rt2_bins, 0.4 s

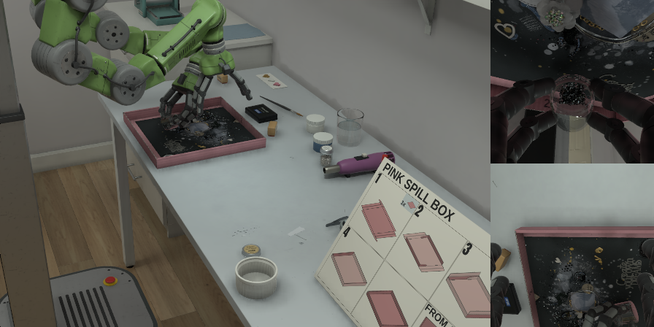R 468 -70 926, 14 0 -99, -99 0 -14, 126, tips 18 -74 147, 18 74 146, -18 74 147, -18 -74 147. L 384 121 803, -57 -33 -76, 50 -86 0, 30, tips 19 22 146, 18 -23 146, -18 -22 146, -18 23 146. Base. Camera -175 -1653 1651, 36 80 -48, 91 -41 1

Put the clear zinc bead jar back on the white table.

0 128 128 128 128 128 128 0 128 128 128 128 128 128 128 128 128 128 128 128 134 129 128 127 130 128 225 128 128 128 128 128 128 128 128 128 128 128 128 128 128 128
